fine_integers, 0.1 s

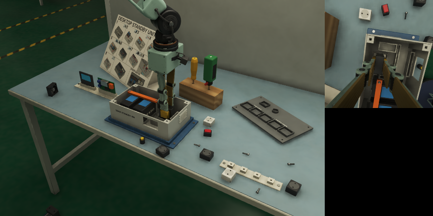R 786 -535 88, 0 0 -100, -100 0 0, 25. Base. Camera -66 -1096 759, 68 47 -56, 55 -83 -2
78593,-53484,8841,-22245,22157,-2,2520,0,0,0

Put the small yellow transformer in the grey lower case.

78593,-53483,8541,-22250,22117,48,0,-10,0,0
